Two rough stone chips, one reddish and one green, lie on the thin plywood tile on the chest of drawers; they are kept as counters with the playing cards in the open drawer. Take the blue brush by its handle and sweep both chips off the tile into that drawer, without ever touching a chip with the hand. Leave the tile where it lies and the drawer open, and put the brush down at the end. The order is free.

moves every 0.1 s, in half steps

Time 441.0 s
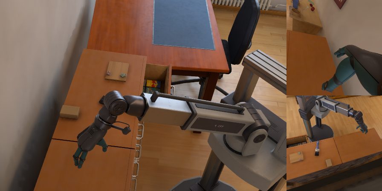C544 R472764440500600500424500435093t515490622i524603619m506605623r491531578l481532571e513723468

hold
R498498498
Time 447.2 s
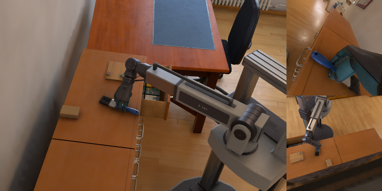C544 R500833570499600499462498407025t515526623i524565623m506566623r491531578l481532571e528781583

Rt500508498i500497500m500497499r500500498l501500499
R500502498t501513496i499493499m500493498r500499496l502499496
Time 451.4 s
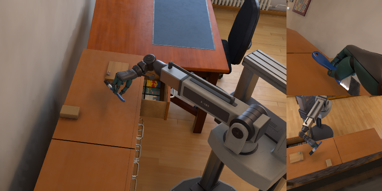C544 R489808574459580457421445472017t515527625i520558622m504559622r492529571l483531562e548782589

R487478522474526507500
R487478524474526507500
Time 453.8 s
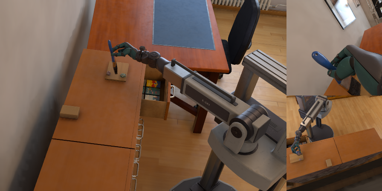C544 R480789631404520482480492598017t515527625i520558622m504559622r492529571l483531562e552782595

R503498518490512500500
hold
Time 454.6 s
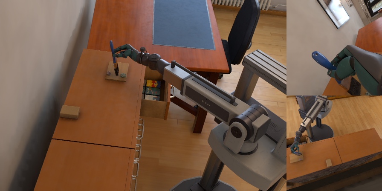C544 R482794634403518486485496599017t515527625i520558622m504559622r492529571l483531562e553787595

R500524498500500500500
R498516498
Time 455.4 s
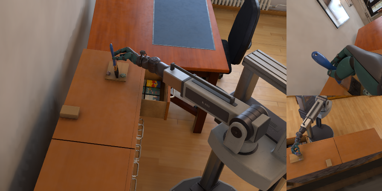C544 R482798634403518486485496599017t515527625i520558622m504559622r492529571l483531562e553790596

R498486500
R514488498
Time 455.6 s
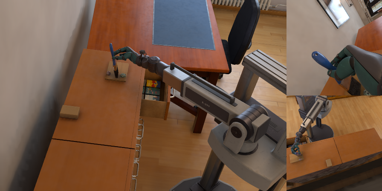C544 R482798634403518486485496599017t515527625i520558622m504559622r492529571l483531562e553789596

R532494495500500498500
R538498493500500494500
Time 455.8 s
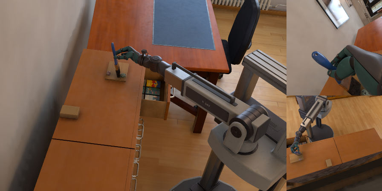C544 R485797634403519486485496599017t515527625i520558622m504559622r492529571l483531562e556789595

R534498493500500492500
R534498495500500490500
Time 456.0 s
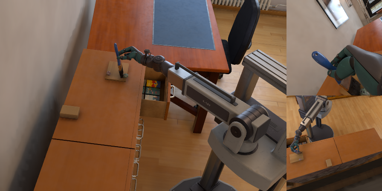C544 R489797634403522486485497599017t515527625i520558622m504559622r492529571l483531562e559787595

R532500497498500488500
R518500497
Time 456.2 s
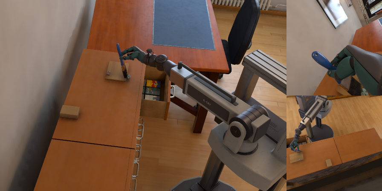C544 R492797634404525486485497599017t515527625i520558622m504559622r492529571l483531562e562786594

hold
hold
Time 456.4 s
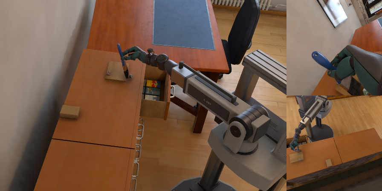C544 R494797634405527486485498599017t515527625i520558622m504559622r492529571l483531562e563785594

hold
R514498502502500508500
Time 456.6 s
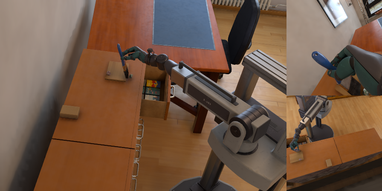C544 R494797634405527486485498599017t515527625i520558622m504559622r492529571l483531562e563785594

R528498507502500514500
R524508507502500512500
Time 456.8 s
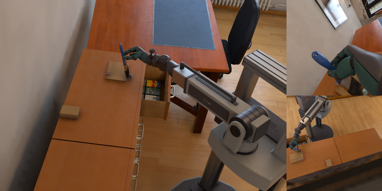C544 R496797635404523486485497599017t515527625i520558622m504559622r492529571l483531562e565787595

R510516502
R496514500500500496500
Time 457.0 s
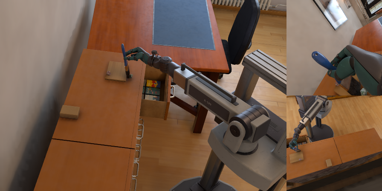C544 R498799636403520486485496599017t515527625i520558622m504559622r492529571l483531562e567790595

R490508498498500488500
R496502498498498484500
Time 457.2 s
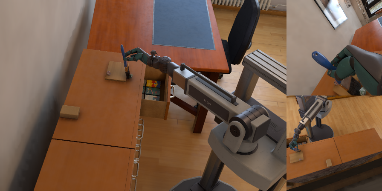C544 R497800636404523486485497599017t515527625i520558622m504559622r492529571l483531562e566789596

R510500496500496484500
R532498497
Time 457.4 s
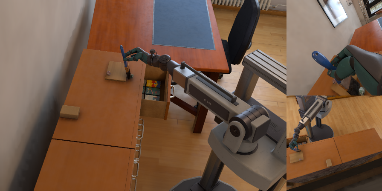C544 R498800636405529485483498599017t515527625i520558622m504559622r492529571l483531562e566787596

R548498495500498494500
R552498495
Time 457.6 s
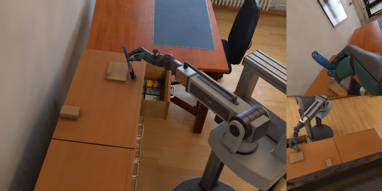C544 R503800636406531484483498599017t515527625i520558622m504559622r492529571l483531562e571786596

R550500495500500496500
R540500495
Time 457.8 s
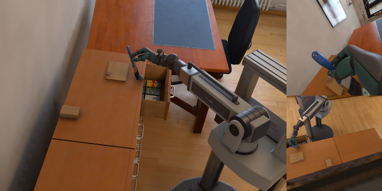C544 R509800636407532484483499599017t515527625i520558622m504559622r492529571l483531562e575786595

R530500497500500496500
R526500497500500494500
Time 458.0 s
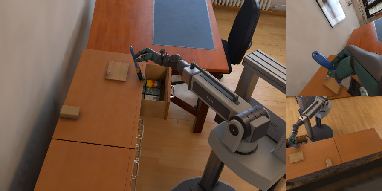C544 R512801635407533484483499599017t515527625i520558622m504559622r492529571l483531562e578785595

R524500497
R514498498500500498500
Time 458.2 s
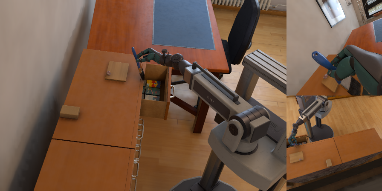C544 R515801635407534484483499599017t515527625i520558622m504559622r492529571l483531562e581785595

R504498498
hold
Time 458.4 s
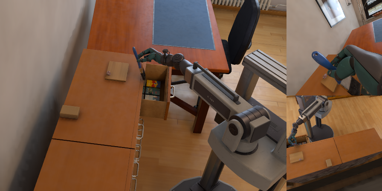C544 R516801636408535484483499599017t515527625i520558622m504559622r492529571l483531562e581784595

hold
hold
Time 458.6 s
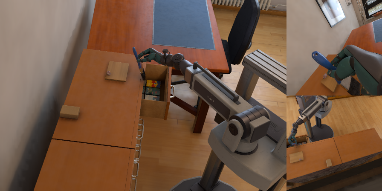C544 R516801635408535484483499599017t515527625i520558622m504559622r492529571l483531562e581784595

hold
hold
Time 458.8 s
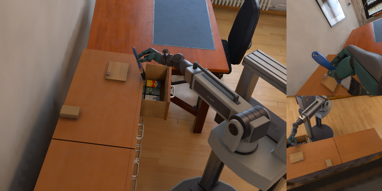C544 R516801635408535484483499599017t515527625i520558622m504559622r492529571l483531562e581784595

R484488502498506490500
R470472503499514482500
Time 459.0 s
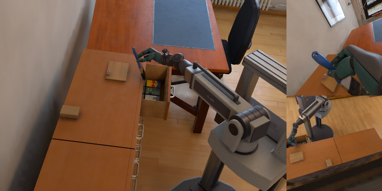C544 R515800636408537485484500599017t515527625i520558622m504559622r492529571l483531562e580783594

R454456503500510492500
R442450500502500506500
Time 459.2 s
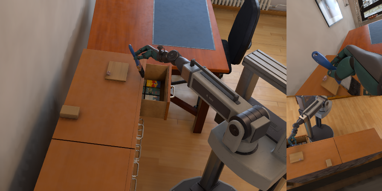C544 R511797636410542489489501599017t515527625i520558622m504559622r492529571l483531562e574778593

R424464500502496512500
R410482499502496514500
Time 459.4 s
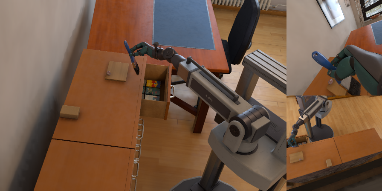C544 R502792636408537488487500599017t515527625i520558622m504559622r492529571l483531562e568776595

R402494501502496516500
R402498501502496516500
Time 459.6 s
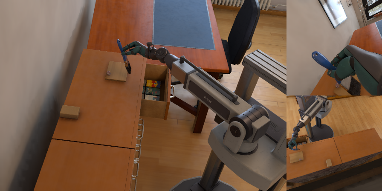C544 R494791636407534487486499599017t515527625i520558622m504559622r492529571l483531562e560778596

R404498501502496514500
R404498501500496514500
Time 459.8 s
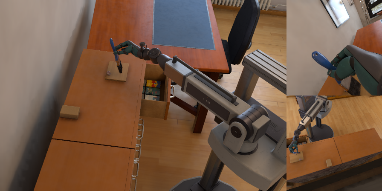C544 R481791637405528485484498599017t515527625i520558622m504559622r492529571l483531562e551780598

R402498501500496516500
R408500501502496514500
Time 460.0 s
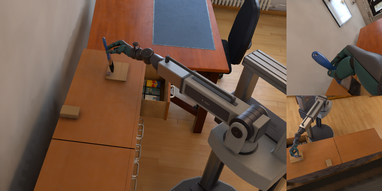C544 R471790637404522483482497598017t515527625i520558622m504559622r492529571l483531562e542782600

R442512500502498508500
R476526497
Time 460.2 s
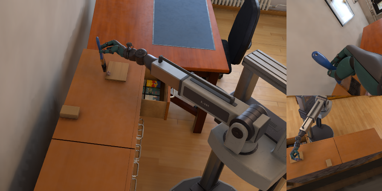C544 R463791637403519482481496598017t515527625i520558622m504559622r492529571l483531562e536784601

R498530496
R502524498
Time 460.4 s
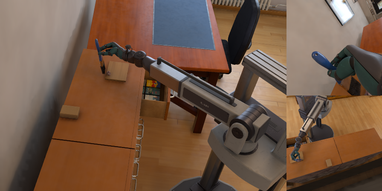C544 R463794637403519483482496598017t515527625i520558622m504559622r492529571l483531562e535787601

R504514498
R508506498
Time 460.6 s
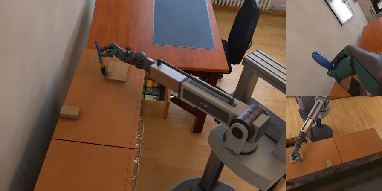C544 R463796637403519483482496598017t515527625i520558622m504559622r492529571l483531562e536789601

R518500497
R530498497
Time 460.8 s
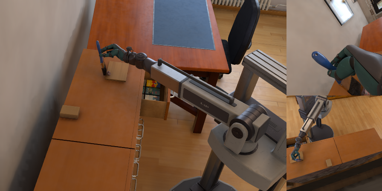C544 R465797637403519483482496598017t515527625i520558622m504559622r492529571l483531562e537789601

R540498495500500498500
R544498495
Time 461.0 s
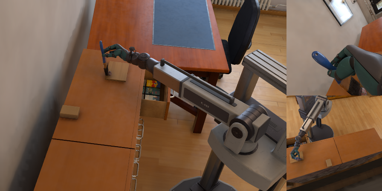C544 R469797637403519483482496598017t515527625i520558622m504559622r492529571l483531562e541789601

R548498495500500496500
R548498497500500494500
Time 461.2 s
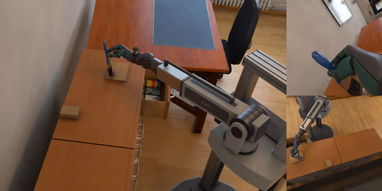C544 R474797637404520483482496598017t515527625i520558622m504559622r492529571l483531562e546788600

R548498495500498494500
R548498497500498494500
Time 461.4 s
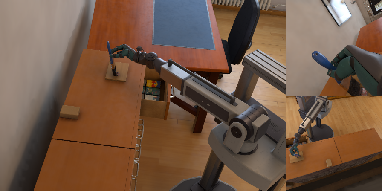C544 R480797637404522483481497598017t515527625i520558622m504559622r492529571l483531562e550787600

R548498497500500496500
R548498495500500496500
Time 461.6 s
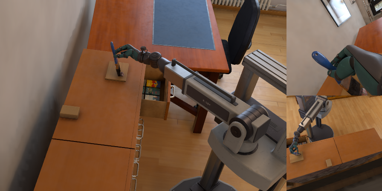C544 R485797637404524483481497598017t515527625i520558622m504559622r492529571l483531562e555786600

R548500495500500494500
R544500497
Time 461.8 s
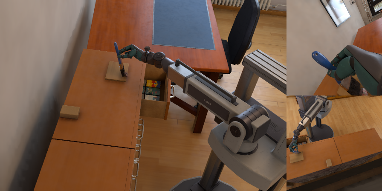C544 R490797637405526483481498598017t515527625i520558622m504559622r492529571l483531562e560786599

R528498499
hold
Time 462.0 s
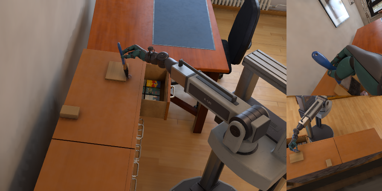C544 R494797637405526483481498598017t515527625i520558622m504559622r492529571l483531562e563786599

R498498496500500498500
hold
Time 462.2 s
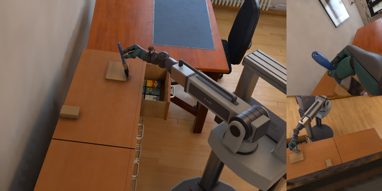C544 R494797637405527483481498598017t515527625i520558622m504559622r492529571l483531562e563785599

hold
R496496506500510498500
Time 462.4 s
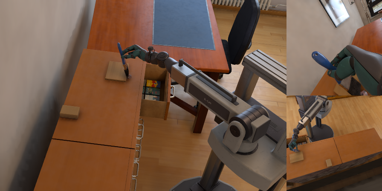C544 R494797637405527483481498598017t515527625i520558622m504559622r492529571l483531562e563785599

R492494512500518494500
R490494514498522492500
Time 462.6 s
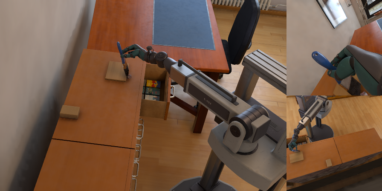C544 R493797638405528487486498599017t515527625i520558622m504559622r492529571l483531562e561784597

R494492518498524494500
R507492532502524500500
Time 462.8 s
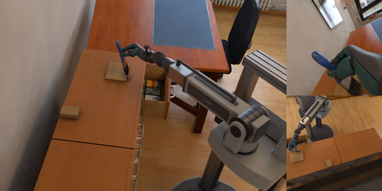C544 R492796641405531497496499600017t515527625i520558622m504559622r492529571l483531562e558782596

R521494545504524506500
R531502545502524506500
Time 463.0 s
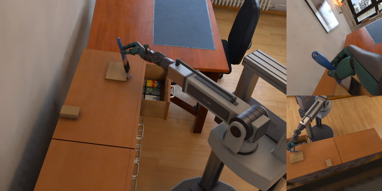C544 R494796645405530503503498600017t515527625i520558622m504559622r492529571l483531562e558783597

R531508533500524504500
R522518517502516502500
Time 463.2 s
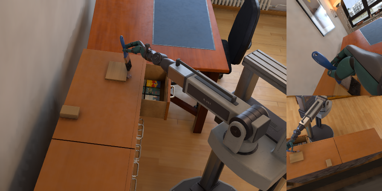C544 R498796651405528513513498599017t515527625i520558622m504559622r492529571l483531562e559784597

R508522502502506502500
R500518490
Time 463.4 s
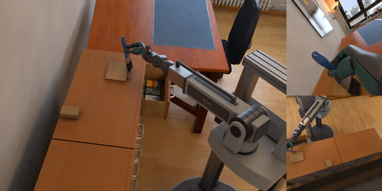C544 R499798652405527516516497599017t515527625i520558622m504559622r492529571l483531562e559787597

R495508480
R491502468500500498500
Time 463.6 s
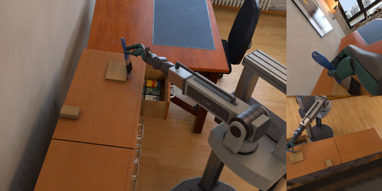C544 R498800650405527516516498599017t515527625i520558622m504559622r492529571l483531562e559788595

R489500458498500496500
R489498452498500494500
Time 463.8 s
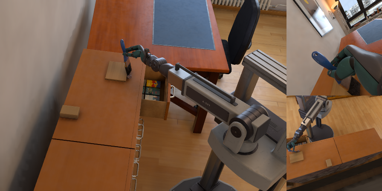C544 R497800646405528516516498599017t515527625i520558622m504559622r492529571l483531562e558787592

R489498450498500496500
R489498452498500496500
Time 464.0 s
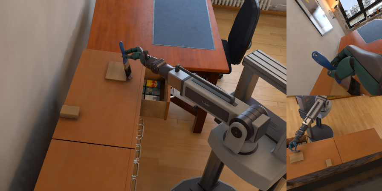C544 R497800641406530516516498599017t515527625i520558622m504559622r492529571l483531562e558787587

R489500456498500496500
R491500470
